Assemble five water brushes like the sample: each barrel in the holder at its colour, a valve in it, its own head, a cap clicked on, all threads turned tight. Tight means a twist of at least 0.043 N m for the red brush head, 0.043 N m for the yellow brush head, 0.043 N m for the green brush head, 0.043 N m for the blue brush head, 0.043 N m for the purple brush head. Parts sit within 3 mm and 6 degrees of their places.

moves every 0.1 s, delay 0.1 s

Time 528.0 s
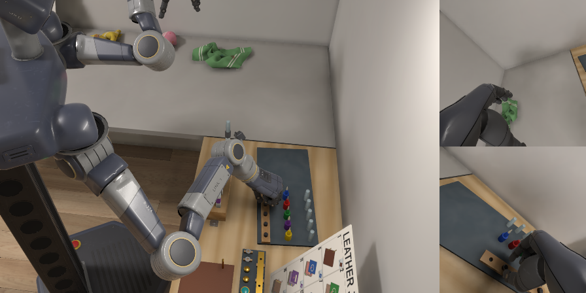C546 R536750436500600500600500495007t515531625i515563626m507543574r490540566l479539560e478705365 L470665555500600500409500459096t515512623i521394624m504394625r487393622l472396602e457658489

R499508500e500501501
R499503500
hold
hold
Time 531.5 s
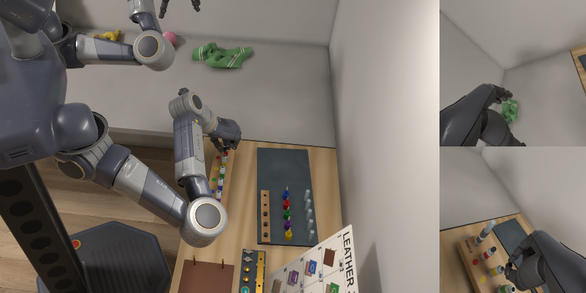C546 R506726465500600500592500539000t515536623i516557624m507545563r490542556l478541551e492695380 L470665555500600500409500459096t515512623i521394624m504394625r487393622l472396602e457658489

R499502500
R498504500
R498505499
R498505500
R499505500
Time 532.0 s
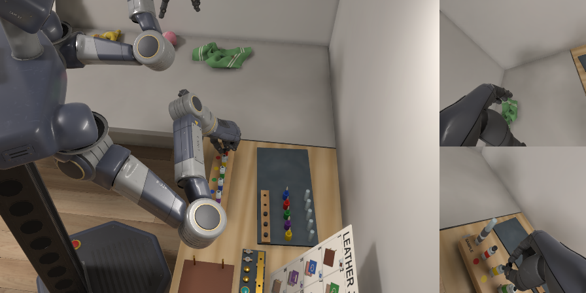C546 R505727465500600500592500539000t515536623i516557624m507545563r490542556l478541551e491696379 L470665555500600500409500459096t515512623i521394624m504394625r487393622l472396602e457658489

R499505500
R499505500
R499505500
R499504500
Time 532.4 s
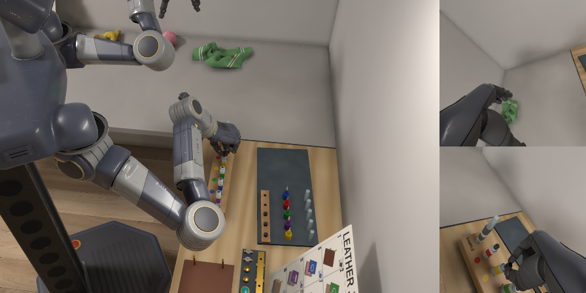C546 R505730465500600500592500539000t515536623i516557624m507545563r490542556l478541551e490698379 L470665555500600500409500459096t515512623i521394624m504394625r487393622l472396602e457658489

R499504500
hold
hold
hold
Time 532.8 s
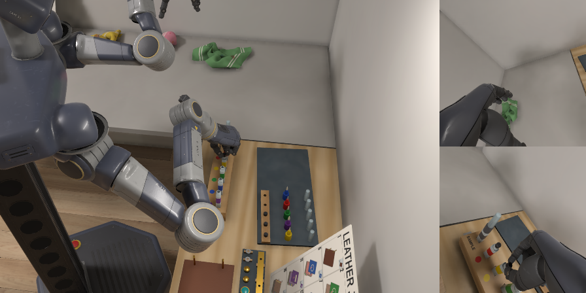C546 R505731465500600500592500539000t515536623i516557624m507545563r490542556l478541551e490699378 L470665555500600500409500459096t515512623i521394624m504394625r487393622l472396602e457658489

Rt501506498i501495498r500501500
Rt500501500i500499500r500500499
Rt500499500i500501500r500499500
Rt500497500i500502500r500499500
Rt500496500i500503500
Rt500497500
